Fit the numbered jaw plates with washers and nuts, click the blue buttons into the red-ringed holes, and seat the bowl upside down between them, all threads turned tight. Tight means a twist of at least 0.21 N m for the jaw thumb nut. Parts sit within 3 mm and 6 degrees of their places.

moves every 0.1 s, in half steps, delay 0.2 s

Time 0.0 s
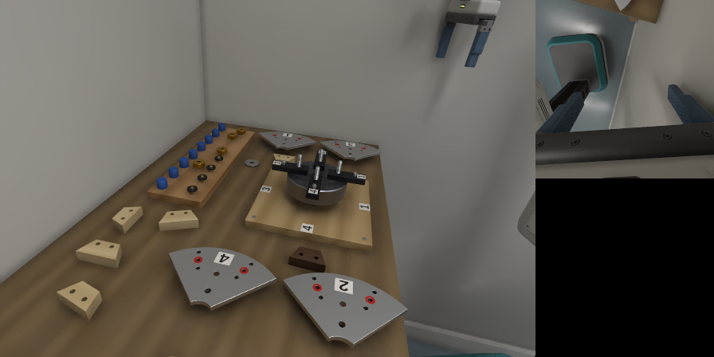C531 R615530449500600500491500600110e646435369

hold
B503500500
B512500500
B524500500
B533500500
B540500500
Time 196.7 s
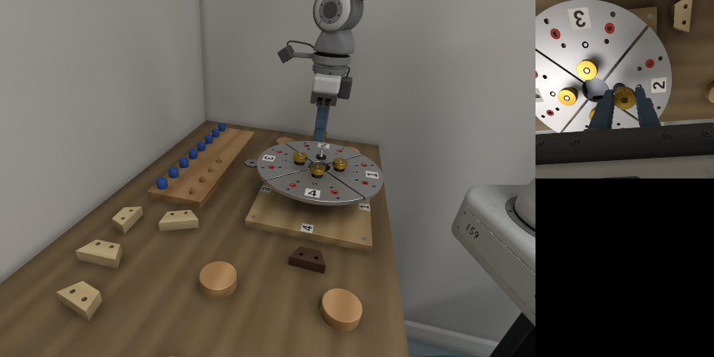C531 R530564399500600500524500597027e586440364

R501506498
R500504500
hold
hold
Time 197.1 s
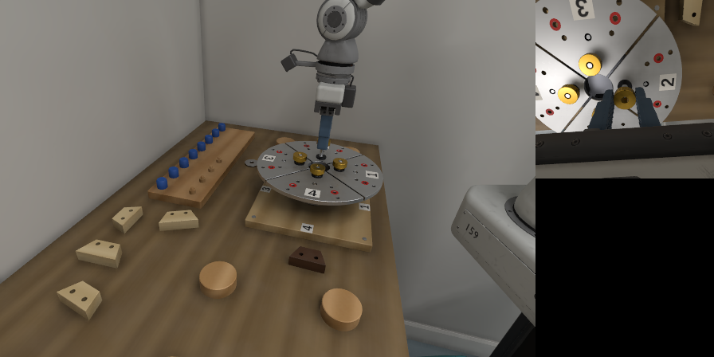C531 R531567397500600500524500597027e585440364

R500498500
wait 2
R500502500
R500504500
R500508500
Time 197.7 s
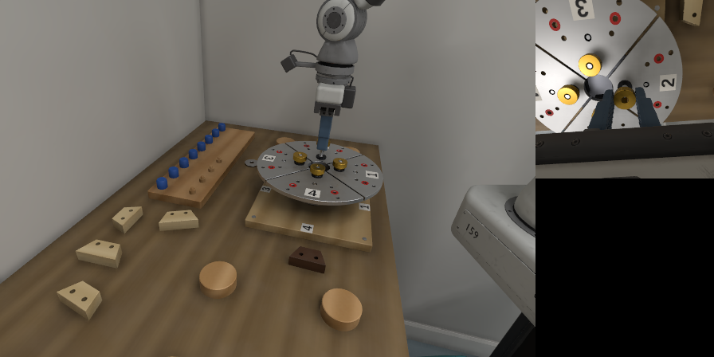C531 R531567397500600500524500597027e585440364

R500510500
R500510500
R500508500
R500508500
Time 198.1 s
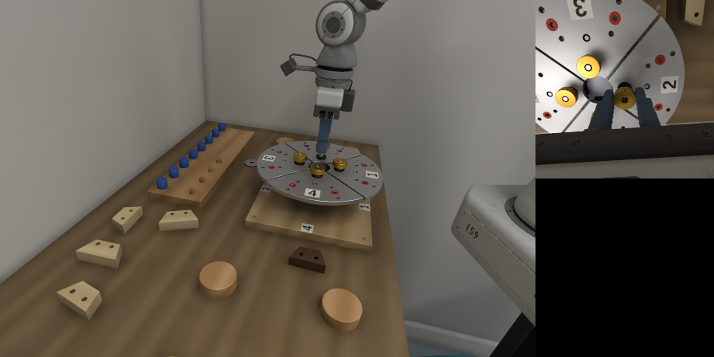C531 R531569397500600500524500597027e584441365

R500508500
R500506500
hold
hold
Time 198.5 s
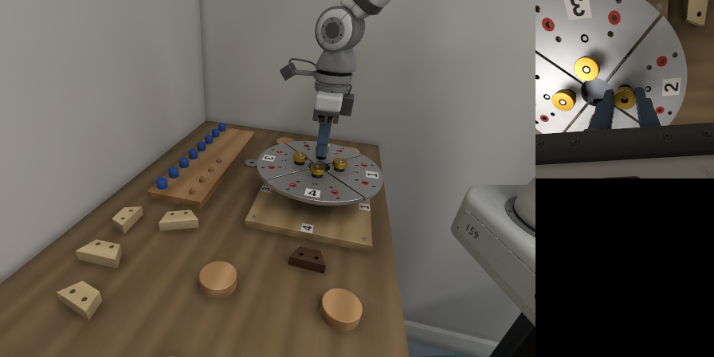C531 R531571397500600500524500597027e583442366

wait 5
R500500500500544500500
R500500500500588500500
R500500500500604500500
R500500500500606500500
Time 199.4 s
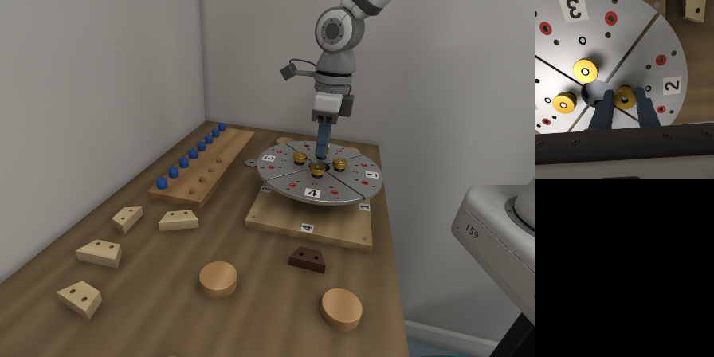C531 R531571397500600500537500593027e582442366

R500500500500606500500
R500500500500606500500
R500500500500606500500
R500500500500606500500
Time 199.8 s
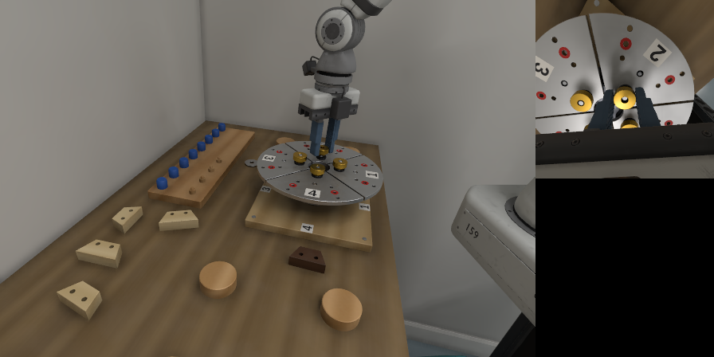C531 R531571397500600500592500539027e583442366

R500500500500606500500
R500500500501606498500
R500500500501606498500
R500500500500606500500
